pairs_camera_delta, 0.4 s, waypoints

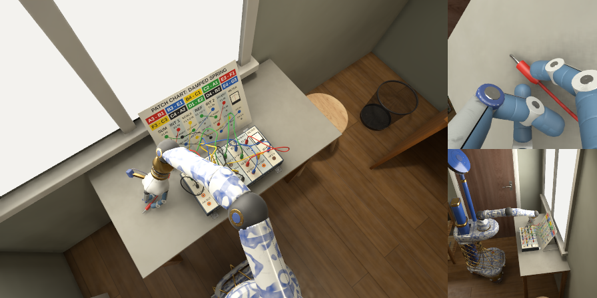R -270 195 959, -40 75 53, 47 -33 82, 26, tips 0 28 102, 15 9 146, -15 9 147. Base. Camera 995, 1 -37 -93

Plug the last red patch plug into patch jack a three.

position x=-4 y=+13 z=+22 grip=-1 thumb thumb_x=+0 thumb_y=+0 thumb_z=+0 index index_x=+0 index_y=+0 index_z=+0 middle middle_x=+0 middle_y=+0 middle_z=-1 | base forward=+0 left=+0 turn_left=+0.0
